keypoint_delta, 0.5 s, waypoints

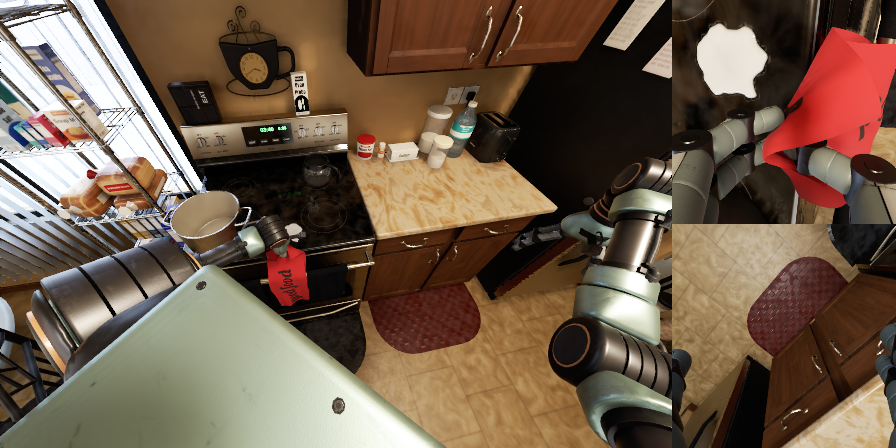R 535 480 294, 0 100 0, -83 0 56, 126, tips 0 -75 146, 12 74 147, -12 74 147. L -189 669 458, -10 89 44, 17 45 -88, 0, tips 0 2 140, 12 -8 145, -12 -8 145. Head 34 50. Camera 1645, 0 77 64, 100 0 0

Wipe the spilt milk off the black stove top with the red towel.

R500500500501500500501500500 L504518572503495514503492513t500479486i500522488m500522489 E501500
